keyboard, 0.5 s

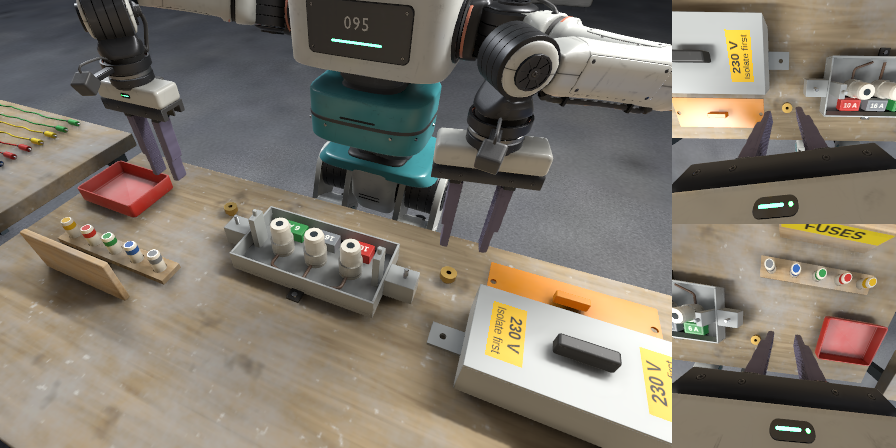R -321 392 576, 0 100 0, -91 0 40, 37. L 183 399 391, 1 100 0, -97 1 26, 44. Base. Camera 521, -1 68 73, 100 2 0

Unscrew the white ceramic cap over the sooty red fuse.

L> a121 w25 e53
